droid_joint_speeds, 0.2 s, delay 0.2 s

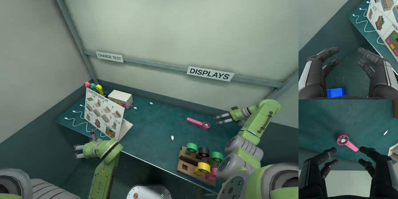R joints 50 43 10 54 97 -153 -84, 520 -523 154, 26 45 -85, -40 86 33, 56, tips 18 -36 146, 18 36 146, -18 36 147, -18 -36 146. L joints -17 -30 20 140 -5 -140 159, 322 338 211, 28 77 -58, 59 -61 -53, 45, tips 18 30 147, 18 -31 147, -18 -31 147, -18 31 147. Torso joints 721. Base. Camera 114 -4 771, 71 -1 -70, -2 -100 0

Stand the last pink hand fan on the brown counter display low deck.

[-0.56, -0.05, -0.32, 0.35, -1.15, 0.50, -1.23, 0.55, 0.000, 0.000, 0.000, 0.000, 0.000, 0.000, 0.000, 0.000, 0.000, 0.000, 0.000, 0.000, -0.01, 0.00, 0.00, 0.00, 0.00, -0.02, 0.02, 0.65, 0.000, 0.000, 0.000, 0.000, 0.000, 0.000, 0.000, 0.000, 0.000, 0.000, 0.000, 0.000, 0.000, 0.000, 0.000, 0.00]
